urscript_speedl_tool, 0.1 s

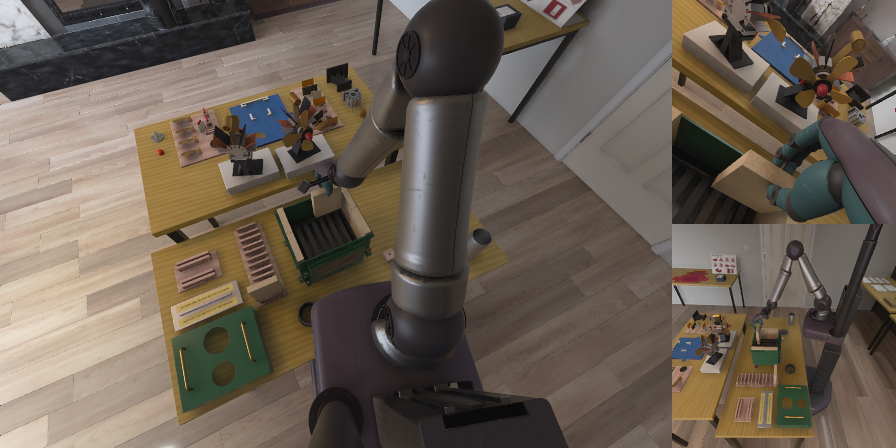R -29 703 492, 0 100 0, -41 0 91, 14, tips 16 32 125, 24 60 126, 6 61 125, -10 43 56, -22 42 51. Base. Camera 982, 0 88 47, 100 0 0

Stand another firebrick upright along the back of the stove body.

speedl(in_tool([-0.010, 0.056, 0.029, 0.00, 0.01, 0.07]), a=5)
rq_move(255)
set_thumb([0.000, 0.000, 0.000])
set_index([0.000, 0.000, 0.000])
set_middle([0.000, 0.000, 0.000])
set_ring([0.000, 0.000, 0.000])
set_little([0.000, 0.000, 0.000])
set_base([0.000, 0.000, 0.00])
